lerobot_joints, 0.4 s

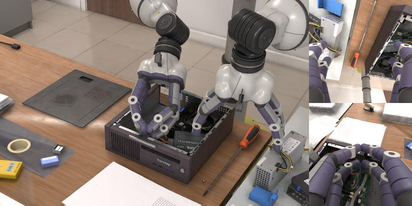R joints 83 -9 -100 50 42 -41 153, 1032 247 105, 75 32 -57, 39 -92 0, 0, tips 29 -8 235, 29 12 236, -29 14 236, -29 -12 236. L joints 84 27 -70 41 -101 104 -56, 905 468 129, -15 -6 -99, 35 -94 0, 202, tips 30 115 234, 29 -115 234, -29 -116 235, -29 115 235. Torso joints 590. Camera 1924 924 930, -67 -50 -55, -61 79 2
{"right_j1.pos": 82.8, "right_j2.pos": -8.8, "right_j3.pos": -99.6, "right_j4.pos": 50.3, "right_j5.pos": 41.7, "right_j6.pos": -40.8, "right_j7.pos": 153.2, "right_grip.pos": 0, "right_thumb_x.pos": 29.2, "right_thumb_y.pos": -8.2, "right_thumb_z.pos": 235.5, "right_index_x.pos": 29.5, "right_index_y.pos": 11.5, "right_index_z.pos": 235.9, "right_middle_x.pos": -29.5, "right_middle_y.pos": 14.0, "right_middle_z.pos": 236.1, "right_ring_x.pos": -29.5, "right_ring_y.pos": -12.3, "right_ring_z.pos": 236.5, "left_j1.pos": 83.6, "left_j2.pos": 26.6, "left_j3.pos": -70.2, "left_j4.pos": 40.9, "left_j5.pos": -101.4, "left_j6.pos": 104.1, "left_j7.pos": -56.0, "left_grip.pos": 100, "left_thumb_x.pos": 29.8, "left_thumb_y.pos": 115.3, "left_thumb_z.pos": 234.4, "left_index_x.pos": 29.5, "left_index_y.pos": -115.2, "left_index_z.pos": 234.5, "left_middle_x.pos": -29.5, "left_middle_y.pos": -115.6, "left_middle_z.pos": 234.9, "left_ring_x.pos": -29.5, "left_ring_y.pos": 115.3, "left_ring_z.pos": 234.9, "t1.pos": 590.5}

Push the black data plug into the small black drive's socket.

{"right_j1.pos": 82.5, "right_j2.pos": -9.1, "right_j3.pos": -99.6, "right_j4.pos": 49.4, "right_j5.pos": 41.7, "right_j6.pos": -40.4, "right_j7.pos": 152.8, "right_grip.pos": 0, "right_thumb_x.pos": 29.2, "right_thumb_y.pos": 5.2, "right_thumb_z.pos": 229.6, "right_index_x.pos": 29.5, "right_index_y.pos": -8.4, "right_index_z.pos": 227.0, "right_middle_x.pos": -29.5, "right_middle_y.pos": -6.8, "right_middle_z.pos": 227.2, "right_ring_x.pos": -29.5, "right_ring_y.pos": 9.6, "right_ring_z.pos": 226.5, "left_j1.pos": 83.6, "left_j2.pos": 26.6, "left_j3.pos": -70.2, "left_j4.pos": 40.9, "left_j5.pos": -101.4, "left_j6.pos": 104.2, "left_j7.pos": -56.0, "left_grip.pos": 100, "left_thumb_x.pos": 29.5, "left_thumb_y.pos": 115.4, "left_thumb_z.pos": 234.8, "left_index_x.pos": 29.5, "left_index_y.pos": -115.1, "left_index_z.pos": 234.5, "left_middle_x.pos": -29.5, "left_middle_y.pos": -115.7, "left_middle_z.pos": 235.2, "left_ring_x.pos": -29.5, "left_ring_y.pos": 115.3, "left_ring_z.pos": 235.0, "t1.pos": 590.5}
